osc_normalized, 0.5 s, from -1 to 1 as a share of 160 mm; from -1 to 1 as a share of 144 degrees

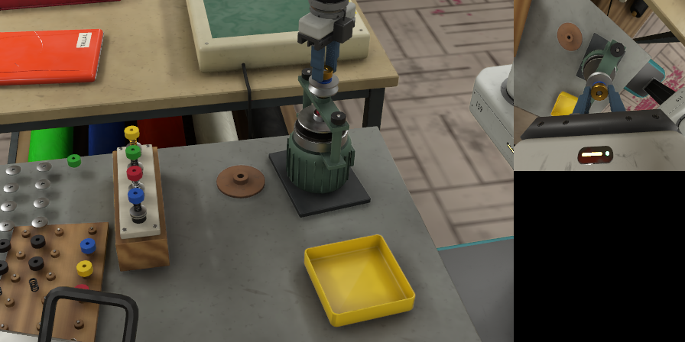R 551 35 265, 0 0 -100, -79 -61 0, 31. Base. Camera 920 1183 1020, -16 -75 -64, -98 21 0

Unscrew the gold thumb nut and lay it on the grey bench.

[0.001, 0.000, 0.002, -0.002, 0.000, 0.435, 1.00, 0.000, 0.000, 0.000]
